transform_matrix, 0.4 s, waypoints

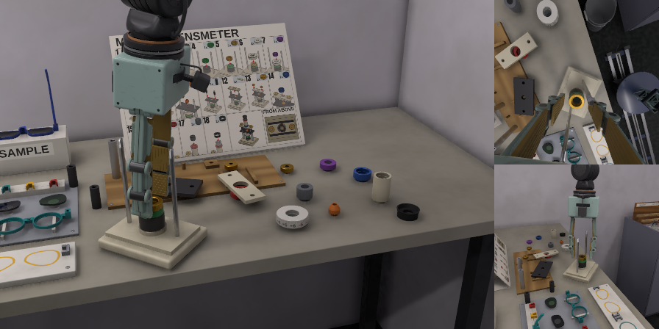R 648 307 100, -6 9 -99, -82 -57 0, 64. Base. Camera 194 -435 547, 61 67 -42, 74 -67 -1
matrix: 0.566 -0.822 -0.062 0.648 -0.817 -0.570 0.086 0.307 -0.106 0.002 -0.994 0.100; gripper: 0.064
base: 0.000 0.000 0.000

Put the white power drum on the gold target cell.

matrix: 0.567 -0.822 -0.061 0.649 -0.817 -0.570 0.086 0.308 -0.106 0.001 -0.994 0.101; gripper: 0.075
